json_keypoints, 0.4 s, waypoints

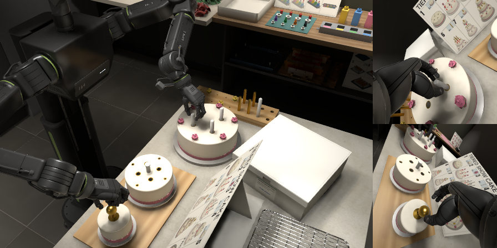R 501 -383 1057, 0 0 -100, 61 79 0, 44, tips 13 11 104, 20 67 105, 5 68 105, -8 34 56, -18 32 50. L 524 55 1049, 0 -1 -100, -99 13 0, 24, tips 13 -21 105, 20 -58 106, 5 -58 106, -8 -34 55, -18 -33 50. Base. Camera 949 -733 1811, -37 64 -67, 88 48 -2
{"right": {"points": [501.3, -382.9, 1177.3, 481.6, -408.5, 1057.5, 520.2, -358.1, 1057.2], "thumb": [12.7, 11.4, 104.4], "index": [19.6, 67.5, 105.1], "middle": [5.2, 67.6, 104.8], "ring": [-8.3, 33.8, 55.6], "little": [-17.9, 32.4, 49.8]}, "left": {"points": [524.1, 55.4, 1168.7, 502.3, 57.5, 1048.7, 546.2, 51.9, 1048.8], "thumb": [12.8, -21.1, 104.6], "index": [19.9, -57.6, 105.5], "middle": [5.1, -58.1, 105.7], "ring": [-8.5, -34.1, 54.9], "little": [-18.1, -33.1, 49.9]}, "base": [0.0, 0.0, 0.000]}

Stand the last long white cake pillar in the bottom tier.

{"right": {"points": [501.0, -382.8, 1177.5, 481.3, -408.5, 1057.6, 519.9, -358.1, 1057.3], "thumb": [12.9, 11.5, 104.4], "middle": [5.2, 67.8, 104.8], "ring": [-8.4, 33.9, 55.7], "little": [-17.7, 32.3, 49.7]}, "left": {"points": [554.6, 97.8, 1213.1, 530.7, 100.1, 1093.0, 578.7, 94.1, 1093.1], "thumb": [12.8, -18.7, 104.6], "index": [19.9, -59.7, 105.5], "middle": [5.1, -59.7, 105.7], "ring": [-8.5, -34.1, 54.3], "little": [-17.5, -33.5, 49.1]}, "base": [0.1, 0.1, 0.000]}
